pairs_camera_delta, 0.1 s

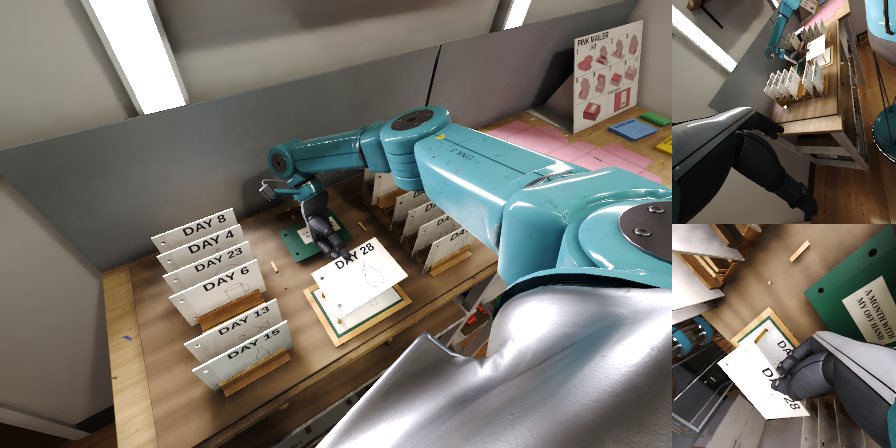R 18 62 600, 63 62 -46, -2 61 79, 0, tips 16 42 124, 22 55 126, 5 54 125. L -448 282 194, 0 67 74, -31 70 -64, 96, tips 15 12 123, 21 -106 124, 4 -106 125. Base. Head -42 48. Camera 1389, 0 -67 -74

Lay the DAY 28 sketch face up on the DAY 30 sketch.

R: position x=+0 y=+5 z=+6 rotation rx=+0.1 ry=-0.1 rz=+0.2 thumb thumb_x=+1 thumb_y=+16 thumb_z=-7 index index_x=-2 index_y=-9 index_z=-3 middle middle_x=+0 middle_y=-8 middle_z=-4 | L: position x=+0 y=+0 z=+0
